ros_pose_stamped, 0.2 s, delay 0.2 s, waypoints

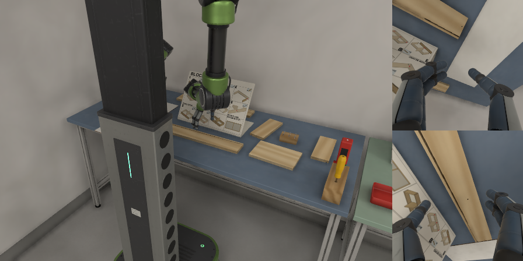R 416 -1 107, 8 4 -100, -94 32 -6, 104, tips 0 -61 145, 12 60 147, -12 60 147. L 471 333 230, 15 3 -99, -34 94 -3, 40, tips 0 29 145, 12 -28 146, -12 -28 146. Base. Camera -880 -673 905, 76 42 -50, 48 -88 -1
right_pose: {position: {x: 0.4156, y: -0.0013, z: 0.1073}, orientation: {x: -0.582, y: 0.812, z: -0.006, w: 0.043}}
right_gripper: {position: 0.1044}
right_thumb: {thumb_x: 0.0000, thumb_y: -0.0611, thumb_z: 0.1455}
right_index: {index_x: 0.0115, index_y: 0.0603, index_z: 0.1465}
right_middle: {middle_x: -0.0115, middle_y: 0.0603, middle_z: 0.1465}
left_pose: {position: {x: 0.4710, y: 0.3328, z: 0.2300}, orientation: {x: -0.175, y: 0.982, z: 0.000, w: 0.076}}
left_gripper: {position: 0.0395}
left_thumb: {thumb_x: 0.0000, thumb_y: 0.0291, thumb_z: 0.1453}
left_index: {index_x: 0.0115, index_y: -0.0275, index_z: 0.1464}
left_middle: {middle_x: -0.0115, middle_y: -0.0275, middle_z: 0.1464}
base: {forward: 0.0000, left: 0.0000, turn_left: 0.000}

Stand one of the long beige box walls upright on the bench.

right_pose: {position: {x: 0.4160, y: 0.0766, z: 0.0833}, orientation: {x: -0.697, y: 0.717, z: 0.001, w: 0.000}}
right_gripper: {position: 0.1047}
right_thumb: {thumb_x: 0.0000, thumb_y: -0.0614, thumb_z: 0.1454}
right_index: {index_x: 0.0115, index_y: 0.0605, index_z: 0.1462}
right_middle: {middle_x: -0.0115, middle_y: 0.0605, middle_z: 0.1462}
left_pose: {position: {x: 0.4709, y: 0.3332, z: 0.2302}, orientation: {x: -0.181, y: 0.981, z: 0.000, w: 0.077}}
left_gripper: {position: 0.0399}
left_thumb: {thumb_x: 0.0000, thumb_y: 0.0294, thumb_z: 0.1454}
left_index: {index_x: 0.0115, index_y: -0.0276, index_z: 0.1466}
left_middle: {middle_x: -0.0115, middle_y: -0.0276, middle_z: 0.1466}
base: {forward: 0.0005, left: 0.0007, turn_left: -0.001}
